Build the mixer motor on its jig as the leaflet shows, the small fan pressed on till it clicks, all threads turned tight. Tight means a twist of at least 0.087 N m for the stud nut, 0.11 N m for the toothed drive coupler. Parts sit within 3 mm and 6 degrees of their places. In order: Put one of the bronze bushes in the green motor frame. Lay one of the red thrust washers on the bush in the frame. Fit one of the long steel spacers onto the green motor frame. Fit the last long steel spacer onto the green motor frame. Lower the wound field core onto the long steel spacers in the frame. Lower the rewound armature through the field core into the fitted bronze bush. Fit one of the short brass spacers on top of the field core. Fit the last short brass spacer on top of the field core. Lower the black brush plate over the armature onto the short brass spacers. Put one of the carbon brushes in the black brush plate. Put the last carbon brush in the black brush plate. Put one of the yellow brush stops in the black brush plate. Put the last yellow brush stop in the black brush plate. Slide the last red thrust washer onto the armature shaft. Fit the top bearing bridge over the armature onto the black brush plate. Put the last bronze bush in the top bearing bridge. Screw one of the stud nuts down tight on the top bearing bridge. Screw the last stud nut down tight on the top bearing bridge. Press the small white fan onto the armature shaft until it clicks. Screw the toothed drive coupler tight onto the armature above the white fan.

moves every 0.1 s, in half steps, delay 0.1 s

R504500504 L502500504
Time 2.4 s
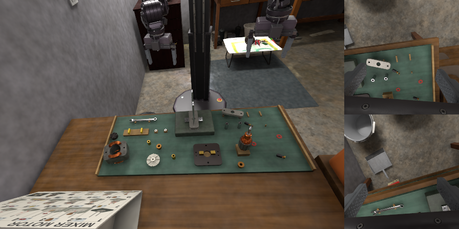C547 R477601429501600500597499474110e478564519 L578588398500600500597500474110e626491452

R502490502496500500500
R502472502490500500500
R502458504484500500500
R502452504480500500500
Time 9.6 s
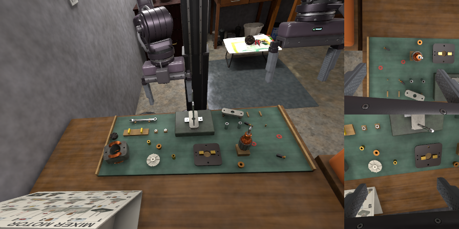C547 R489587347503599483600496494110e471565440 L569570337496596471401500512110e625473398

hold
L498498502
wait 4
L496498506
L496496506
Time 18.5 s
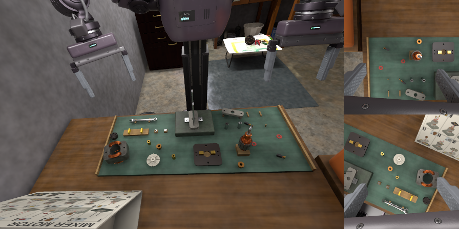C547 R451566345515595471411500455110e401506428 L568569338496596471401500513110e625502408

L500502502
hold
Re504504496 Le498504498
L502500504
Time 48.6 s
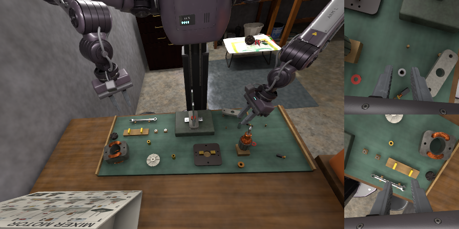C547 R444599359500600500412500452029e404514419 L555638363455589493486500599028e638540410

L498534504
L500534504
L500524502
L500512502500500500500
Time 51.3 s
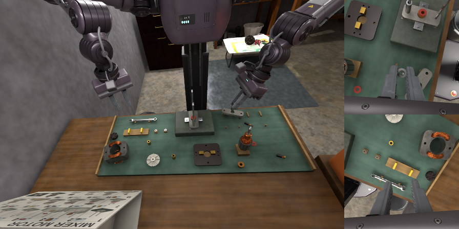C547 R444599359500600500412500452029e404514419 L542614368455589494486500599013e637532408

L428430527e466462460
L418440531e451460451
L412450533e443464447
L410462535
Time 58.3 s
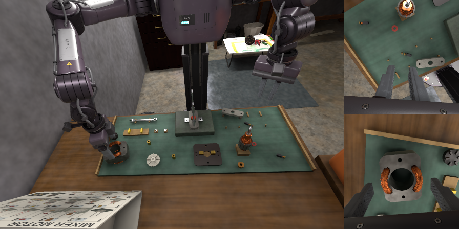C547 R425632338500600501479499598090e408535405 L568600356499600500416499554022e625512402

hold
hold
hold
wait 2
R502496504
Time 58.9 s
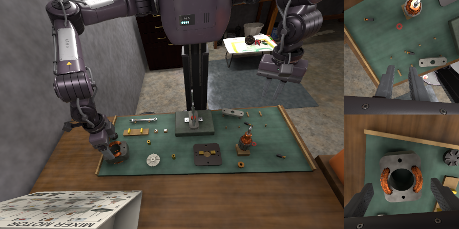C547 R425632338500600500479500598090e408535406 L569599355500600500415500553022e625512402

hold
hold
hold
R502522502
R502544502
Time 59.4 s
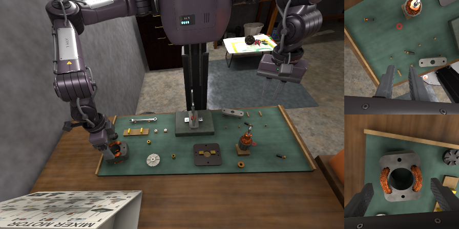C547 R425632338500600500479500598090e409535405 L569599355500600500415500553022e624512402

R500544502
R500530502
R502514502e506506492
R502504504e508496492
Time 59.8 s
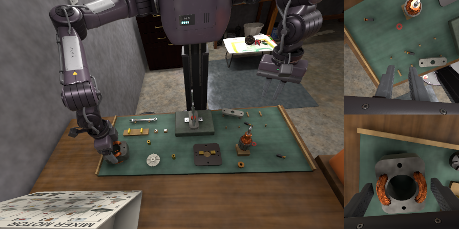C547 R425641338500600500479500598090e410539404 L569599355500600500415500553022e625512402

Re504498494
R500498502500500500473
hold
hold
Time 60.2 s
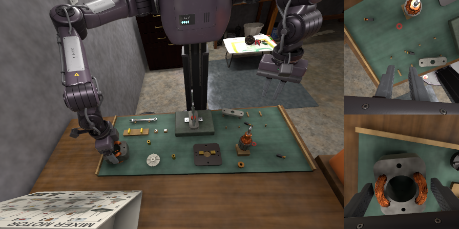C547 R425641338500600500479500598090e410538404 L569599355500600500415500553022e625512402

hold
hold
hold
hold
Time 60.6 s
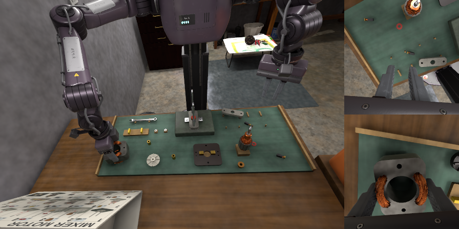C547 R425641338500600500479500598072e410538404 L569599355500600500415500553022e625512402

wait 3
R510476506498496500500
R522452512498490500500
R544432519500482500500
R566422531500472500500
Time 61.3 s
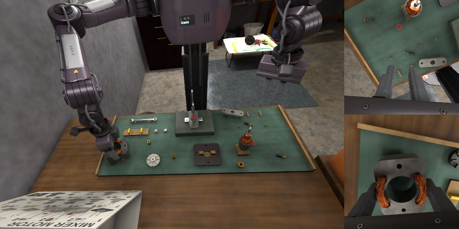C547 R427637339500600500475500597072e409536405 L569599355500600500415500553022e625512402

R576422533500466500500
R576424533500466500500
R576428533500466500500e516460494
R574428531500466500500e524448492
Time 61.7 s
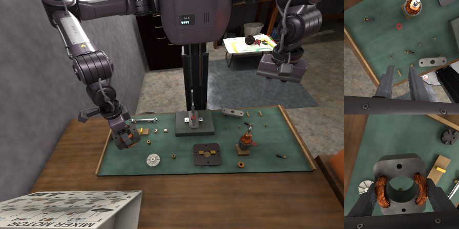C547 R445620346500600500450500587072e409526407 L569599355500600500415500553022e625512402

R572428533500466500500e528442494
R574426535500466498500e534436496
R574426535500466500500e536440496
R574426533500466500500e542440495
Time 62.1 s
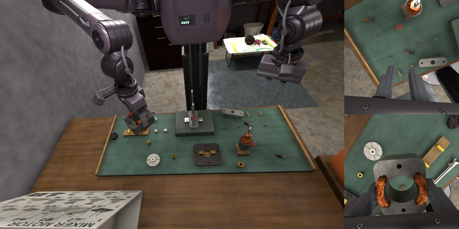C547 R461605353500600500429500571072e415513407 L569599355500600500415500553022e625512402

R576430533500464500500e544444495
R576434535500464500500e548444499
R582446537500462500500e556446499
R586460539500460500500e558460491
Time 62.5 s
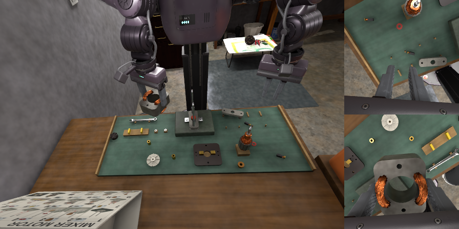C547 R478591360499600500412499548072e425501407 L569599355500600500415500553022e624512402

R591482543500458500500e558478481
R591500543500458498500e560488475
R587512541500460498500e562496473
R576516535500464500500e560500475
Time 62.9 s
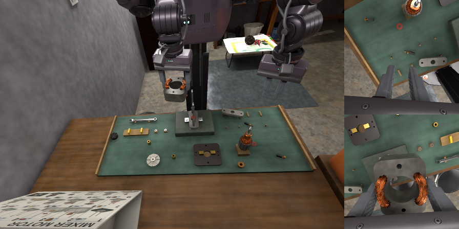C547 R499590369499600500402499517072e437497402 L570599355500600500415500553022e624512402

R546524523500478500500e542510477
R518526510500492498500e518514484
R500516504e506510492
Re502504498
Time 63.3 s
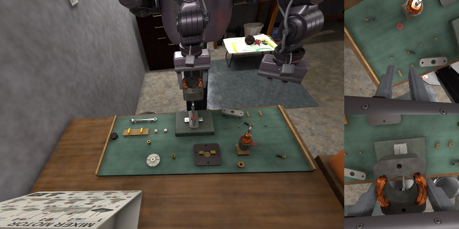C547 R508596372499600500400499503072e443499398 L570599355499600500415499553022e624512402

hold
hold
R500502504
R498512502498498500500
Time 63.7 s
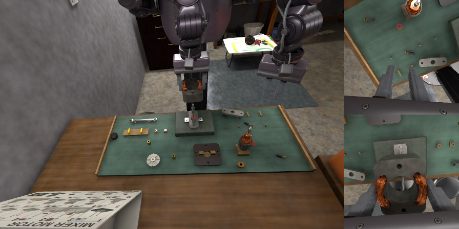C547 R508597372500600500400500503072e443500398 L570599355500600500415500553022e624512402

R496516502
R496516502
R498514504
R498510504
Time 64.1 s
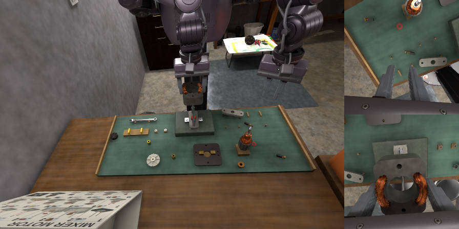C547 R507602372499600500400499502072e443502396 L570599355500600500415500553022e624512402

hold
hold
hold
R498492504
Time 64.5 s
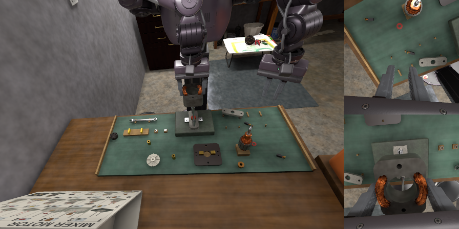C547 R507602372499600498400499503072e443502396 L570599355500600500415500553022e624512402

R498486504
hold
hold
R498498502
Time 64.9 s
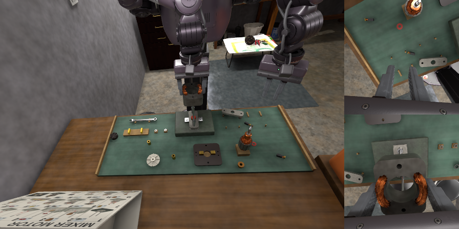C547 R507602372499600500400499503072e443502396 L570599355500600500415499553022e624512402

R498506502
hold
hold
hold
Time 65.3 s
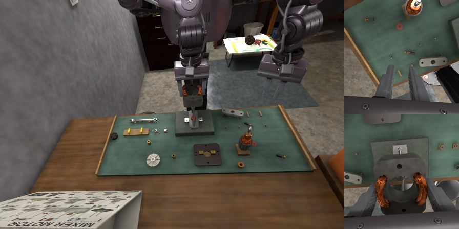C547 R507603372499600500400499503072e443503396 L570599355500600500415500553022e625512402

hold
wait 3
R496494502
hold
hold
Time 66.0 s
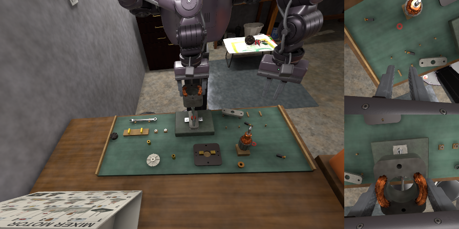C547 R507603372500600500400500503072e443503396 L570599355500600500415499553022e625512402

R498512504
R498532504
R498540502e514520484
R498540502e516520486
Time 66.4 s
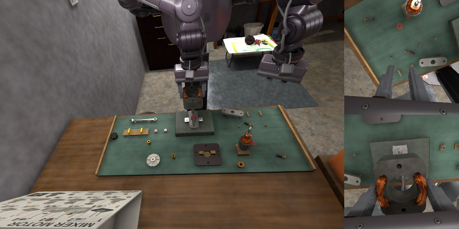C547 R507607372500600499400500503072e443505394 L570599355500600500415500553022e625512402

R498542504e514522486
R498540504
R498536504
R498532504
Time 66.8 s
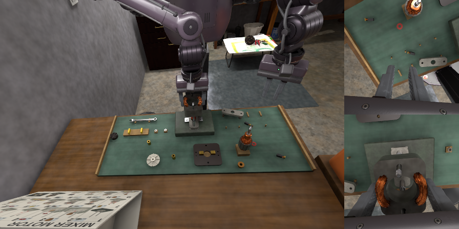C547 R507619372500600500400500503072e446511390 L570599355500600500415500553022e625512402

R498522502
R498514502
hold
R498496504
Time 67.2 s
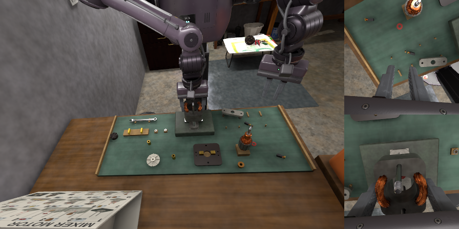C547 R507625372500600500400500503072e447514389 L570599355500600500415500553022e625512402

hold
hold
hold
R498500502500500500510
R498500502500500500508
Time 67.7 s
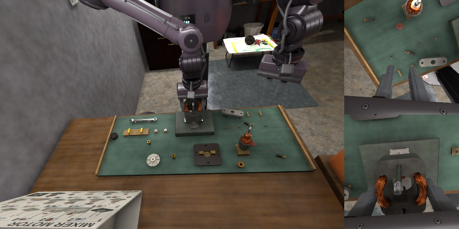C547 R507625372500600500400500503072e447514389 L570599355500600500415499553022e625512402

hold
hold
R496496502 L496498498500498500514
R496476504 L482502484500488500500
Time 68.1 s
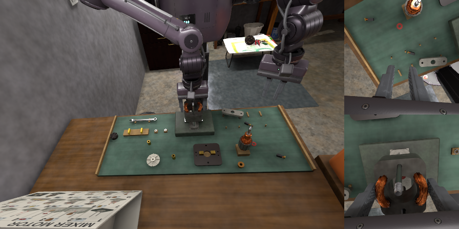C547 R507625372499600500400499503080e447514389 L570599355499600500415499552022e624512402

R498450502 L466506466500474498500
R498430500 L451510449500462498500
R494420502e486454526 L441512437500454500500
R474424498 L441514435498452500500
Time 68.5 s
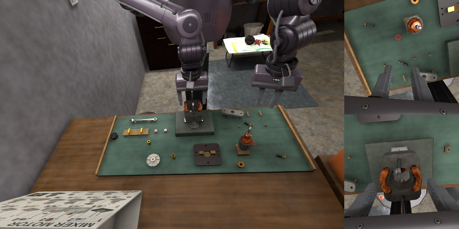C547 R507613372500600500400500503080e445509392 L561601346500600501405500532035e617512395

R448436491 L447514443498456500500
R426462485 L464518462498470500500
R410484481 L482522482498486500500
R404494483 L494514496498494500500
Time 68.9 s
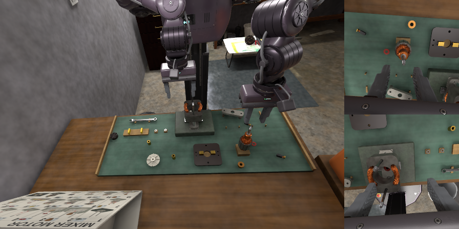C547 R491602369500600500400500502080e431502402 L551606335500600500400500504036e602516385

R404494481e442500537
R406492481e446502537
R406492481e442522531
R404494479e446528529
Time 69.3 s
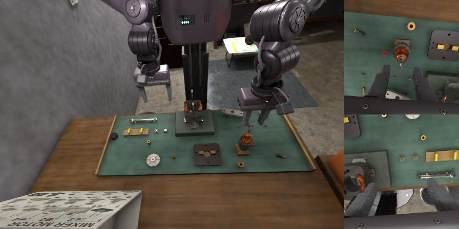C547 R470600365500600500400500502080e417504411 L551607335500600500400500503036e603517385

R406496479e458518531
R412494481500500500500e468510528
R422494485e476506524 L502498502
R440494489
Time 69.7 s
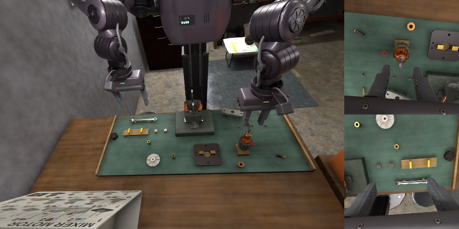C547 R452600361501600500400501502080e409507417 L551607335500600500400500503036e603517385

R460496492
R480498496
R494498500
hold
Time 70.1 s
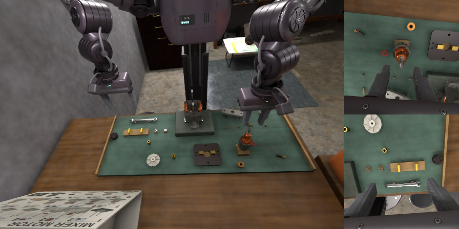C547 R444599359500600500400500502080e406508421 L551607335500600500400500503036e603517385

hold
hold
hold
R504498502
hold
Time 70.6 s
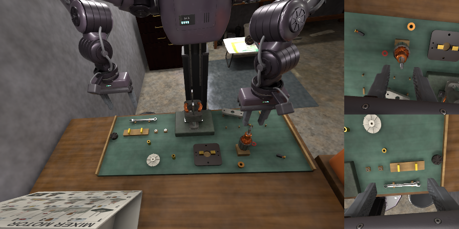C547 R444599359500600500400500502080e406507420 L551607335500600500400500503036e603517385

R504498502
hold
hold
hold
L500516504500502500500
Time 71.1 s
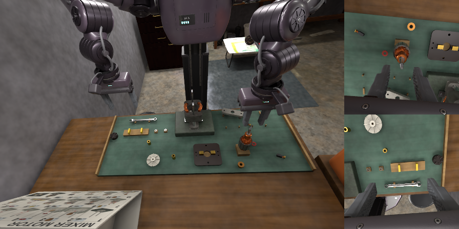C547 R444599359500600500400500502080e406507420 L551607335500600500400500503036e603517385

L500534504
L502544502
L502548502
L502546502
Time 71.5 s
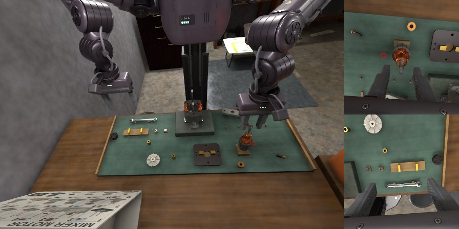C547 R444599359500600500400500502080e406507420 L551613335500600500400500504036e602520384

L502542502e488518490
L500534504
L500522504
L500510502
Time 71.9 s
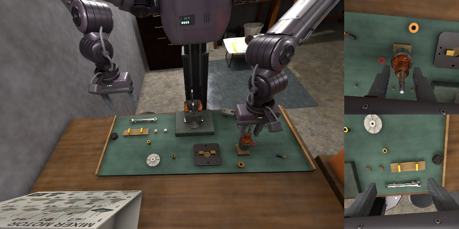C547 R444599359500600500400500502080e406508420 L551623335500600500400500504036e601524382

hold
hold
L502498504500500500478
hold
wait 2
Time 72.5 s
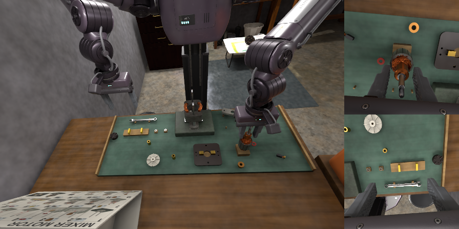C547 R444599359500600500400500502080e406508420 L551625335500600500400500504036e601525382

hold
hold
hold
hold
L500472502
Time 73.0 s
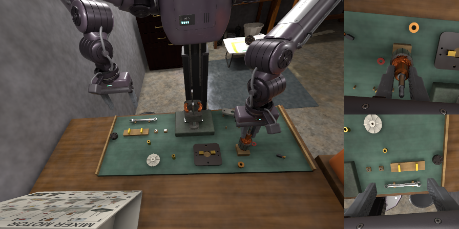C547 R444599359500600500400500502080e406508420 L551625335500600500400500504022e601525382

L496444506500500500490
L478422520
L458416539
L447412547e480448510
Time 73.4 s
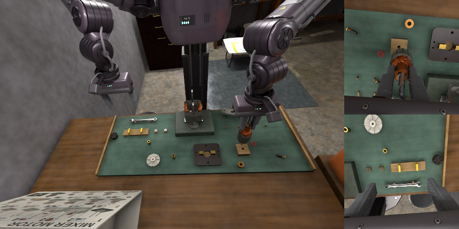C547 R445599359500600500400500502080e406508420 L548612338500600500400500504022e601520383

L443418551e470440512
L439428553e462436516
L435436557e458444517
L431440559e456448517
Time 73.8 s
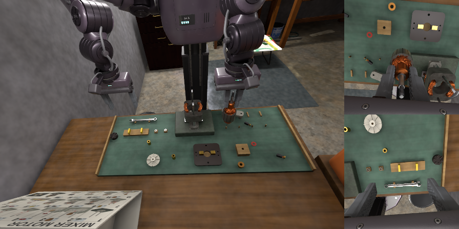C547 R444599359500600500400500503080e406508420 L533594351501600500400501504021e595504388

L429446563e454458513
L429452565e456470509
L429462565e450470511
L431492561e446478507
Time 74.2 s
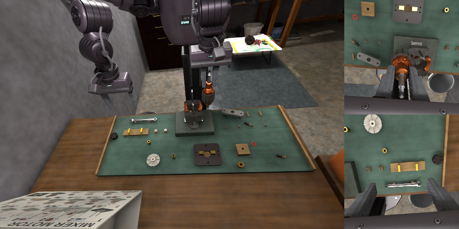C547 R444599359500600500400500502080e406507420 L518585363501600500400501504021e588498390

L439528553e448504491
L464562534e464528476
L488580514e480546466
L500568504
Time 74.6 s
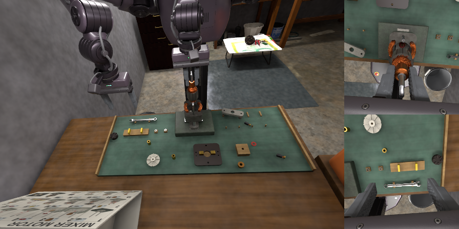C547 R444599359500600500400500503080e407507420 L507594373501600500400501504021e577497389

L504546502
L504522504
hold
hold
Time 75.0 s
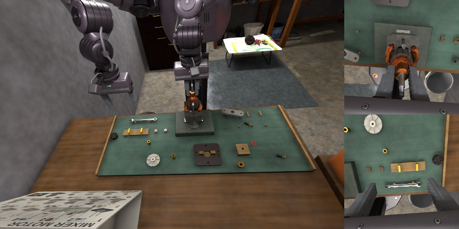C547 R444599359500600500400500502080e406507420 L507604373500600500400500504021e575504385

hold
hold
hold
hold
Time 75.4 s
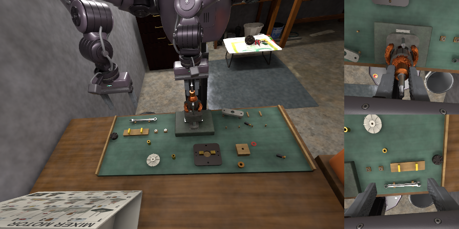C547 R444599359500600500400500502080e407507420 L507604373500600500400500504021e575504385

L504496502
hold
L502496502
hold
L502496502
L502500502
L502506502500498500500
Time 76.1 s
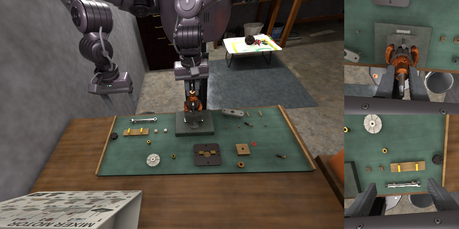C547 R444599359500600500400500502080e407507420 L507604373500600500400500504021e575504385

L502508502
L502508502
L502510502498500502500
L502510502
